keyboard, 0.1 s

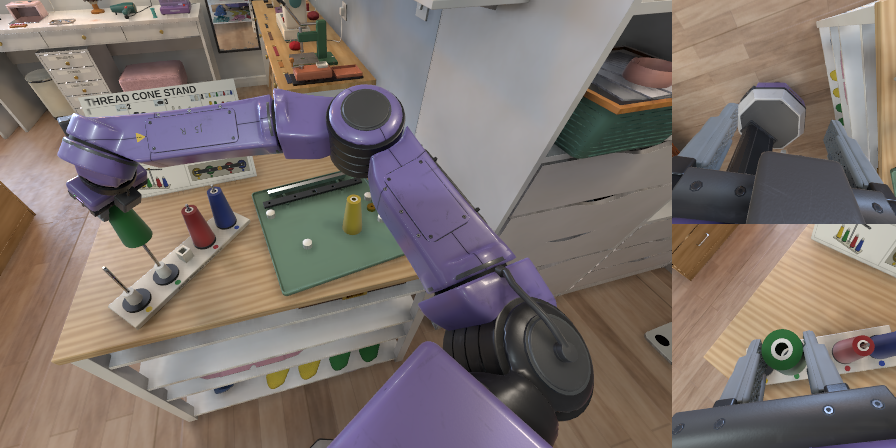R -410 384 397, -53 79 31, 50 0 86, 41. L -459 414 14, 0 100 0, 23 0 97, 94. Base. Camera 641, 0 74 67, 100 0 0

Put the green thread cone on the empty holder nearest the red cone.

R> f13 x40
